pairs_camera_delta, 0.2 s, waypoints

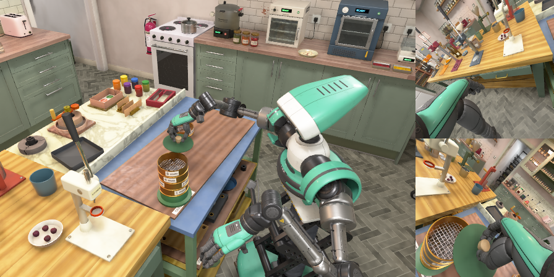R -128 2 1329, -12 81 58, -99 -14 -1, 20, tips 16 28 124, 21 63 126, 4 64 125, -13 57 122, -28 59 109. L 47 322 859, -2 82 57, 99 -8 15, 96, tips 15 12 123, 21 -106 124, 4 -106 125, -13 -107 122, -28 -104 102. Base. Camera 1051, 2 -82 -57

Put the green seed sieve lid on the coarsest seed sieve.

R: position x=-10 y=+13 z=-28 rotation rx=-0.1 ry=-0.4 rz=+0.2 grip=-14 thumb thumb_x=+2 thumb_y=+20 thumb_z=-7 index index_x=+0 index_y=-12 index_z=-4 middle middle_x=+1 middle_y=-7 middle_z=-3 ring ring_x=+0 ring_y=+1 ring_z=+0 little little_x=+0 little_y=+1 little_z=+0 | L: position x=+0 y=+0 z=+0 rotation rx=+0.1 ry=+0.0 rz=+0.0 | base forward=+0 left=+0 turn_left=+0.0
